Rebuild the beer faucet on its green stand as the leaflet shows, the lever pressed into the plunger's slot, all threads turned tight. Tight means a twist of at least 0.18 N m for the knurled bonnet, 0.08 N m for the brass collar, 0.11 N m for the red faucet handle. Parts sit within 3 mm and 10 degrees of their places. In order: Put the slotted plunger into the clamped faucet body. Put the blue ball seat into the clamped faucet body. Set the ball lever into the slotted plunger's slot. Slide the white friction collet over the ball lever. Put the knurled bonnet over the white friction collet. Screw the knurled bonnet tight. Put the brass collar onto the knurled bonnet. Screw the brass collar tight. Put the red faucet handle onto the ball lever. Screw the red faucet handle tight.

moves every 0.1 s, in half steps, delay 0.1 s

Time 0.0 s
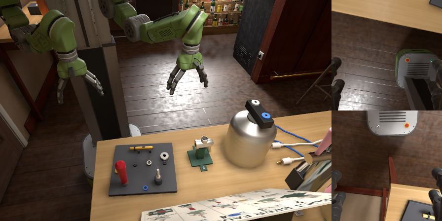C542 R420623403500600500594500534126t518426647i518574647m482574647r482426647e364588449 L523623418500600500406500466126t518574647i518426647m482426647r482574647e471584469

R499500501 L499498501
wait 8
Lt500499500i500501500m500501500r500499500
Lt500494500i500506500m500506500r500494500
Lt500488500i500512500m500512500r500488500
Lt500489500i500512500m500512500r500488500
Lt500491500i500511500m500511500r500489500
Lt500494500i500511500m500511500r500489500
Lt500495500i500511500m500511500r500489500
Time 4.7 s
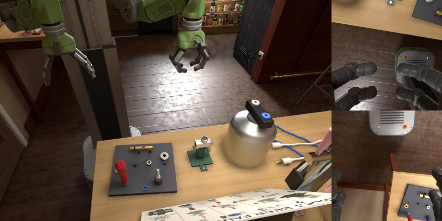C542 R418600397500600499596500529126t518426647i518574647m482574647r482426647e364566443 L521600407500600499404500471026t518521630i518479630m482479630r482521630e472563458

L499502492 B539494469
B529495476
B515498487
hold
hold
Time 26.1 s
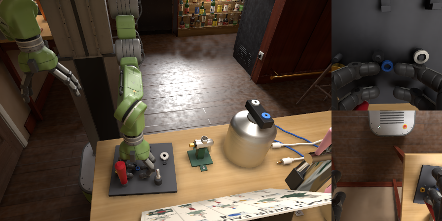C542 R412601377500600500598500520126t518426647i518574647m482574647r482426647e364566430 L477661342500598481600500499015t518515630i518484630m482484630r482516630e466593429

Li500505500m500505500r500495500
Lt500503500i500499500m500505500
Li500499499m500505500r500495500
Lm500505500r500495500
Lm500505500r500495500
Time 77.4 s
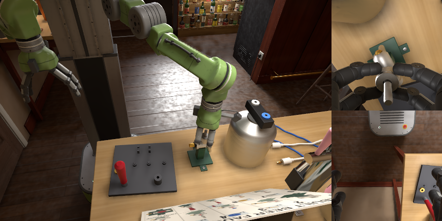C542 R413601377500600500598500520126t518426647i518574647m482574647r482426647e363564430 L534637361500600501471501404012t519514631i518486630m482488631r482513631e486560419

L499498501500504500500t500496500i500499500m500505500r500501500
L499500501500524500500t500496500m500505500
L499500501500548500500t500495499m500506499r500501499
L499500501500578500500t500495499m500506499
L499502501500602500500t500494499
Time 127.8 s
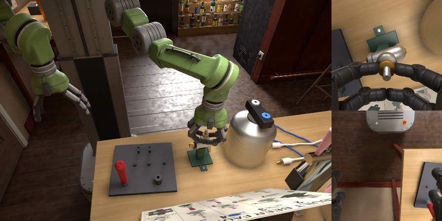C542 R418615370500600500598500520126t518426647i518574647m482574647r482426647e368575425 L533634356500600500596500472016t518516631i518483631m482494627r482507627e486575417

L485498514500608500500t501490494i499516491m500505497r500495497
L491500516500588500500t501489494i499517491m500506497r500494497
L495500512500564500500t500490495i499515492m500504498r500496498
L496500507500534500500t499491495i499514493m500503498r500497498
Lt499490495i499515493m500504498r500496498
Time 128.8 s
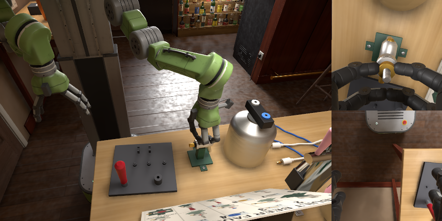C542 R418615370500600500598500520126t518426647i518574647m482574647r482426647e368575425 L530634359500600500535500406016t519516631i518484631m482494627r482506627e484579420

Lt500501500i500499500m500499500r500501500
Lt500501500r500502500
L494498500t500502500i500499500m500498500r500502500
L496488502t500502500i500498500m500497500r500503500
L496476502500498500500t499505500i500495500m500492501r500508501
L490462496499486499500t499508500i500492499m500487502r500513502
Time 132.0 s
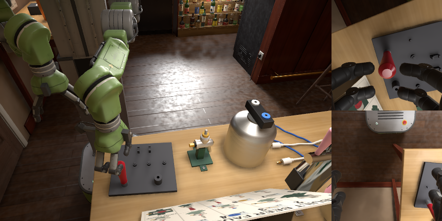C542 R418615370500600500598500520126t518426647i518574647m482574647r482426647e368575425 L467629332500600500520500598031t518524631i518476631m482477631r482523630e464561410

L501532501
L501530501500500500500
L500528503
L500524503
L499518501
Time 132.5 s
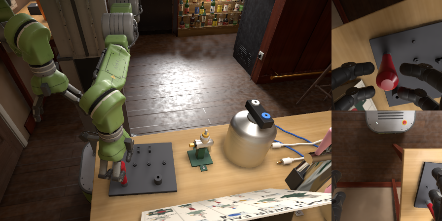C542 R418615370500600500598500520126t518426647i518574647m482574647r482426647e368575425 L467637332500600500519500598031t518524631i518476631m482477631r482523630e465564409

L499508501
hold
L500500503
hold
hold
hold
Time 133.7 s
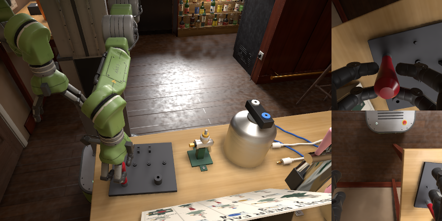C542 R418615370500600500598500520126t518426647i518574647m482574647r482426647e368575425 L467640332500600500519500598019t518518631i518483631m482483631r482517631e465565409

Lt500497500i500505500m500505500r500495500
Lt500496500i500505500m500505500r500495500
Lt500496500i500505500m500505500r500495500
Lt500496500i500505500m500505500r500495500
Lt500496500i500500499m500501500r500500499
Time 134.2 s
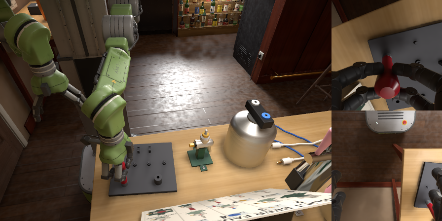C542 R418615370500600500598500520126t518426647i518574647m482574647r482426647e368575425 L467640332500600500519500598008t518513631i518489631m482490631r482511631e465565409

Lt500500499i500502498m500502498r500498498
Lt500498498i500506496m500505496r500494496
Lt500497497i500510495m500509495r500490495
L499494501m500508496
L499486501t500495498
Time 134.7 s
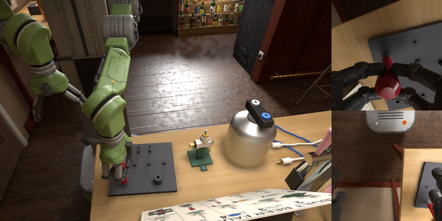C542 R418615370500600500598500520126t518426647i518574647m482574647r482426647e368575425 L467640332500600500519500598005t519512630i518491630m482492630r482509630e465565409

L499478501i500508496m500507497
L500468503m500508496r500491496
L500464503i500509496
L500466503t500495497i500510495m500509495r500490495
L499476501r500489495
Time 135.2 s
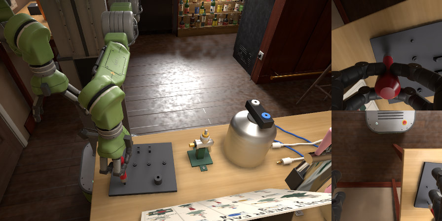C542 R418615370500600500598500520126t518426647i518574647m482574647r482426647e368575425 L467633332500600500519500598003t519511630i518492631m482493630r482509630e464562409

L499488501t500494497i500510494
Lm500510495
Lr500489494
hold
L503494503500494500500
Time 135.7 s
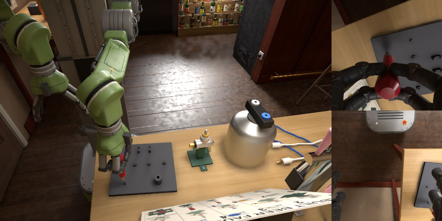C542 R418615370500600500598500520126t518426647i518574647m482574647r482426647e368575425 L467631332500600500519500598002t519510630i518492631m482493631r482509631e464561409

L509488505500486500500e503504503
L522480511501470499500e506504511
L538470520501450499500
L554462526500430500500
L571454534500410500500
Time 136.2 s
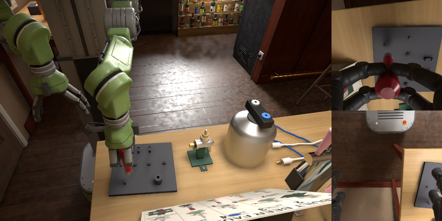C542 R418615370500600500598500520126t518426647i518574647m482574647r482426647e368575425 L474625335500600500489500599002t519510630i518492631m482493631r482509631e466561411

L582448538501398499500
L583446539500394497500
L586448539500392497500
L587452540501392499500
L587454540501392499500
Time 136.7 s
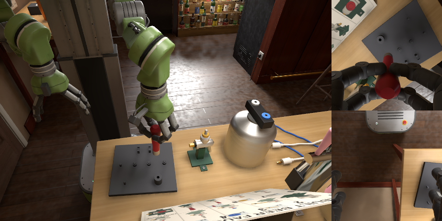C542 R418615370500600500598500520126t518426647i518574647m482574647r482426647e368575425 L497612345500600500411500546002t519510630i518492631m482493631r482509631e472558418

L589456541500392497500
L590460540500394497500
L590466540500396497500
L586474539500410497500
L576484535500438497500
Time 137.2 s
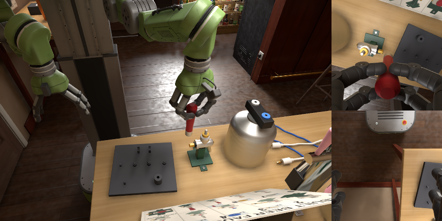C542 R418615370500600500598500520126t518426647i518574647m482574647r482426647e368575425 L522602356501600501413501450002t519510630i518492631m482493631r482509631e480556419

L558490528500466497500
L539496519
L522498511
hold
hold
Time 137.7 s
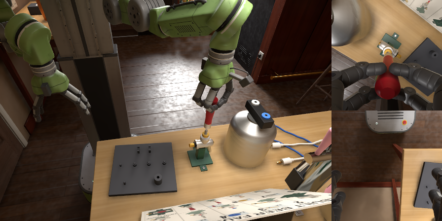C542 R418615370500600500598500520126t518426647i518574647m482574647r482426647e368575425 L534600361502600501426502432002t519510630i518492631m482493631r482509631e485554419

Le508530491
Le508530491
Le506530490
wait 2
L499506501501498501500
L499516501501496501500
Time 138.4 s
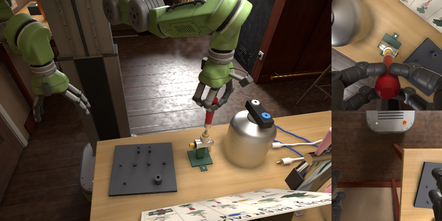C542 R418615370500600500598500520126t518426647i518574647m482574647r482426647e368575425 L534600361502600501426502432002t519510630i518492631m482493631r482509631e485554419

L499518501501496501500
L497516503
L497514503
L497514503
L497512503
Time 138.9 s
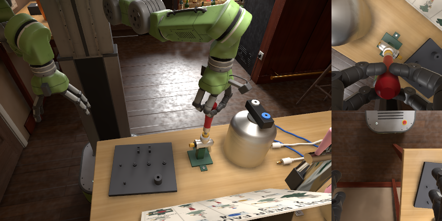C542 R418615370500600500598500520126t518426647i518574647m482574647r482426647e368575425 L534605361501600502428502431002t519510630i518492631m482493631r482509631e486556419

L496510502
L497506500
hold
hold
hold
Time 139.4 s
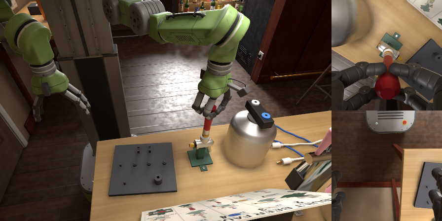C542 R418615371500600500598500520126t518426647i518574647m482574647r482426647e368575425 L534608361501600502428502431002t519510630i518492631m482493631r482509631e486557419

L499502501500522500500
L499502501500550500500
L499502501500578500500
L499502501500598500500
L499502501500608500500
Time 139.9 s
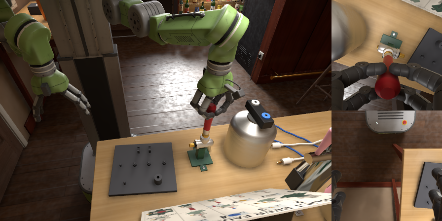C542 R418615370500600500598500520126t518426647i518574647m482574647r482426647e368575425 L534608361502600501409502459002t519510630i518492631m482493631r482509631e485559419

L499502501500612500500
L499502499501612501500
L500502500501610501500
L497502500500610500500
L497502500500610500500
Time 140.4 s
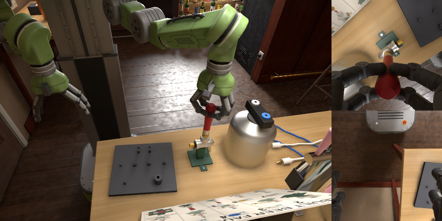C542 R418615371500600500598500520126t518426647i518574647m482574647r482426647e368575425 L534608360502600499418502557002t519510630i518492630m482493631r482509631e486564418

L499502501500612500500
L497502503500610500500
L497502503500610500500e503504497
L499502501500610500500
L497502503500610500500
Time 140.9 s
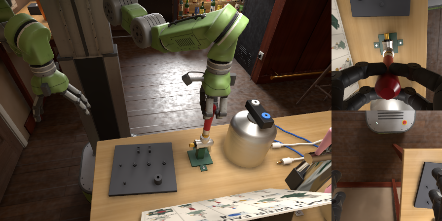C542 R418615370500600500598500520126t518426647i518574647m482574647r482426647e368575425 L534608360500600498507502600002t519510630i518492630m482493631r482509631e487567418

L497502503500610500500
L496502502501610499500
L496502502501610499500
L497502503500610500500
L497500503500610500500
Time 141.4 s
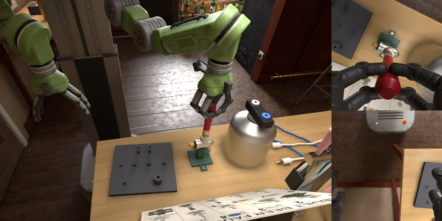C542 R418615370500600500598500520126t518426647i518574647m482574647r482426647e368575425 L534608360499600499590502544002t519510630i518492630m482494631r482509631e488571417

L497502503500608500500
L499502501500608500500
L497500503500608500500
L497500503500610500500
L499502501500610500500
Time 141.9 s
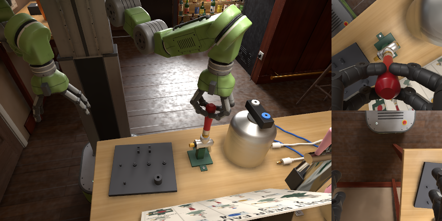C542 R418615371500600500598500520126t518426647i518574647m482574647r482426647e368575425 L534608361498600501584502446002t519510630i518492630m482494631r482509631e489572416

L499500501500606500500
L499500501500586500500
L499500501500562500500
L499500501500534500500
hold
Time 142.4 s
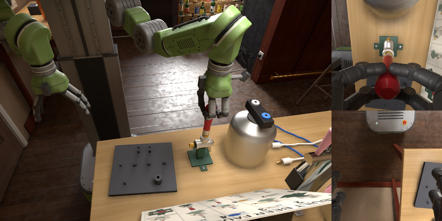C542 R418615370500600500598500520126t518426647i518574647m482574647r482426647e368575425 L534608361499600502514502401002t519510630i518492630m482494631r482509631e488572416

hold
Li500511494
Lt500498498i500506496m500504496r500494496
Lt500505500i500496499m500494499r500503499e499496501
L499502501500494500500t500509502i500490500m500488500r500509500
L499500501500476500500t500510502i500488501m500487501r500511501
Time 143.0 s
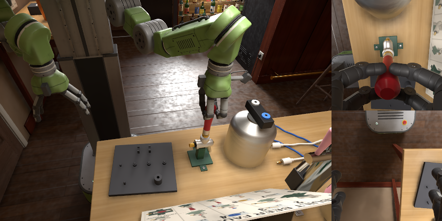C542 R418615370500600500598500520126t518426647i518574647m482574647r482426647e368575425 L534608361499600502509502400003t519511629i518491630m482493630r482509630e488571416

L497498503500452500500t500506501i500489501m500488501r500510501
L497496503499424499500i500496500m500495500r500504500
L499496501499402499500m500499500
L499496501499392499500i500501500
L497496500499390499500t500499500
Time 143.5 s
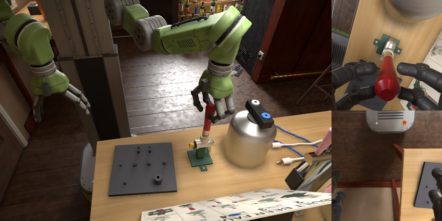C542 R418615370500600500598500520126t518426647i518574647m482574647r482426647e368575425 L534608361499600501560502420025t519520631i518480630m482479630r482520631e488568417

L497498500500390500500m500501500
L499496501501392499500
L499496501501392499500
L499496501500390497500
L497498503501390499500
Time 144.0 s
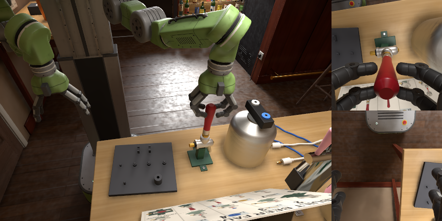C542 R418615370500600500598500520126t518426647i518574647m482574647r482426647e368575425 L534608361499600500599501512023t519519631i518480630m482480630r482520631e486562418

L496498502500390500500e500494500
L497498500500390500500e501502499
L499498501500390500500e501504499
L499496501500390500500
L499498501500390500500
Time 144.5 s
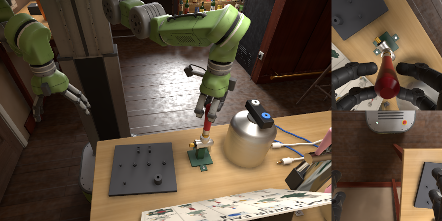C542 R418615370500600500598500520126t518426647i518574647m482574647r482426647e368575425 L534608361500600500539500592023t519519631i518480630m482480630r482520631e486560419

L499498501500392500500
L497498503500390500500
L497498503499390499500
L499498501500390500500
L499498501500390500500
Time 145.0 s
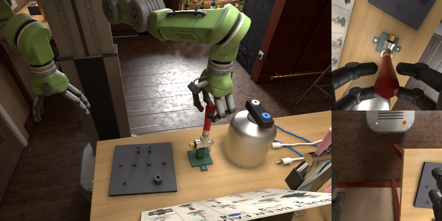C542 R418615370500600500598500520126t518426647i518574647m482574647r482426647e368575425 L534608361500600500440500580023t519519631i518480630m482480630r482520631e485554420

L499498501501390499500
L497500503500392500500
L497498503500392500500
L497498503500390500500
L497498500500392500500
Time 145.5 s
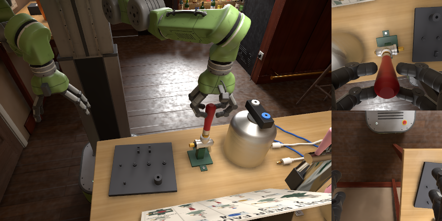C542 R418615370500600500598500520126t518426647i518574647m482574647r482426647e368575425 L534608361499600500401499489023t519519631i518480630m482480630r482520631e485554420

L497498500500412500500
L499498501501438499500
L499498501501468499500
L499498501499490499500
hold
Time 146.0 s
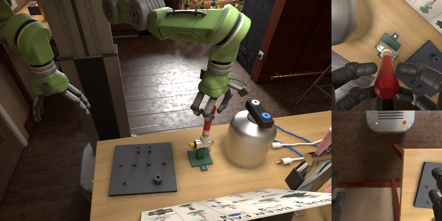C542 R418615370500600500598500520126t518426647i518574647m482574647r482426647e368575425 L534608361500600501431500427023t519519631i518480630m482480630r482520631e485553419

L497498503
hold
Lt500498500i500503500m500503500r500497500
Lt500495500i500505500m500505500r500495500
Li500505500r500495500e502512494
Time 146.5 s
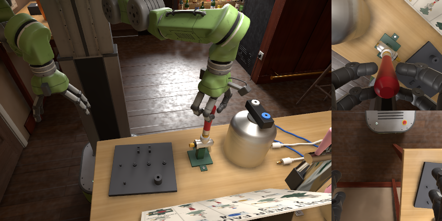C542 R418615370500600500598500520126t518426647i518574647m482574647r482426647e368575425 L534608361500600500432500427021t519518631i518481630m482482630r482519631e485554420

Lt500496500i500505500m500505500r500495500
Lt500497500i500505500m500505500r500495500e502514494
Lt500497500i500505500m500505500r500495500
L497498503500502500500t500497500i500505500m500505500r500495500
Lt500496500i500505500m500499500r500495500e502514494
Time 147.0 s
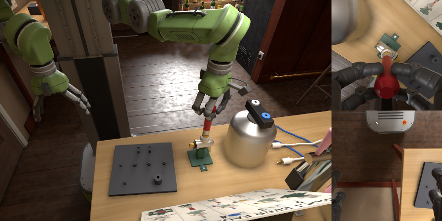C542 R418615370500600500598500520126t518426647i518574647m482574647r482426647e368575425 L534608361500600500431500427008t519512631i518488631m482488631r482512631e485556420

L499498501500504500500t500496500i500505500m500499500r500494500
L497500500500522500500t500495499i500506499r500494499
L497500503500546500500t500495499i500506499r500494499
L497500503500574500500t500499499i500503498m500502499r500497498
L499500501500596500500t499497497i500508496m500507497r500493496
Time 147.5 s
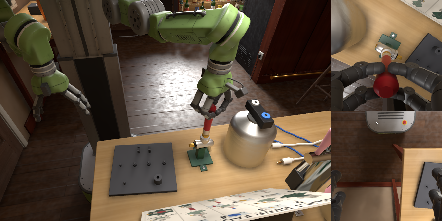C542 R418615370500600500598500520126t518426647i518574647m482574647r482426647e368575425 L534607360500600500415500447002t519508632i518490632m482487631r482509632e485557419

L499500501500608500500t499494495i500512493m500511495r500489493
L499500501500608500500t500492495i500514492m500512494r500487492
L499500501500608500500
L499500501500610500500t500493495
L499498501500610500500
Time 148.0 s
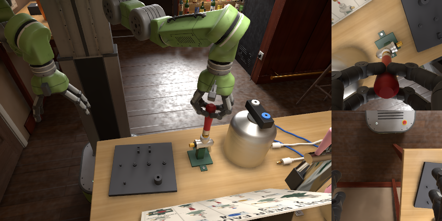C542 R418615370500600500598500520126t518426647i518574647m482574647r482426647e368575425 L534608361500600500410500544000t519507631i518491632m482490630r482508631e486561419

L499498501500608500500
L499498501500608500500
L499498501500610500500
L499498501500608500500e503506497
L499498501500608500500
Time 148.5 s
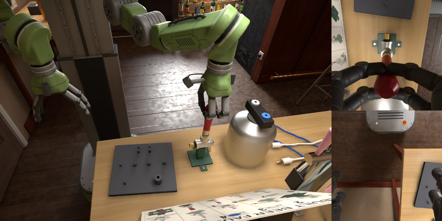C542 R418615370500600500598500520126t518426647i518574647m482574647r482426647e368575425 L534608361500600500493500600000t519507631i518491632m482491630r482509631e487566418

L499498501500608500500e501498499
L497498503500608500500
L497498503500610500500
L499498501500610500500
L499498501500608500500
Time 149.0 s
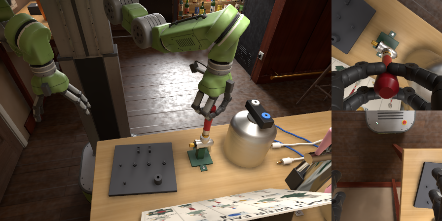C542 R418615370500600500598500520126t518426647i518574647m482574647r482426647e368575425 L534608361500600500582500557000t519507630i518491632m482491630r482508631e487568418

L497498503501608499500
L497498503501608499500
L497498500500610500500
L497498503500610500500
L497498503500608500500
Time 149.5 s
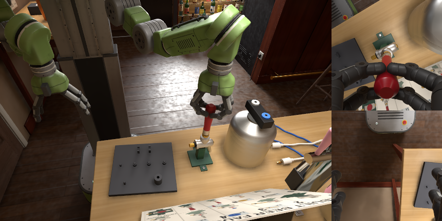C542 R418615370500600500598500520126t518426647i518574647m482574647r482426647e368575425 L534608361500600500591500458000t519507630i518491632m482491630r482508631e488572416

L499498501500608500500
L497498503500606500500
L497498503499586499500
L499498501499562499500
L497498503500532500500
